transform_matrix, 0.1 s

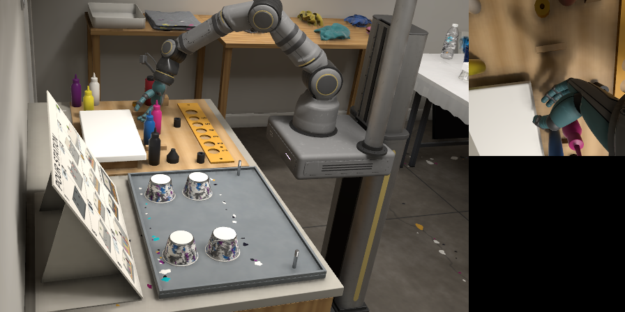R 580 -119 60, 72 55 -42, -34 -26 -91, 28, tips 13 19 104, 18 59 105, 3 60 105. Base. Camera 775 1458 741, -27 -85 -45, -96 26 10
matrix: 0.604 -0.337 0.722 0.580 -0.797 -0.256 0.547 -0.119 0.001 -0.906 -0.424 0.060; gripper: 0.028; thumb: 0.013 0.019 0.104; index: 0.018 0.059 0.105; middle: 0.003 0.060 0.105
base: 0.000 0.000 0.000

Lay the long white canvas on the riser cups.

matrix: 0.604 -0.338 0.722 0.581 -0.797 -0.256 0.547 -0.118 0.000 -0.906 -0.423 0.054; gripper: 0.030; thumb: 0.013 0.018 0.105; index: 0.017 0.060 0.105; middle: 0.003 0.061 0.104
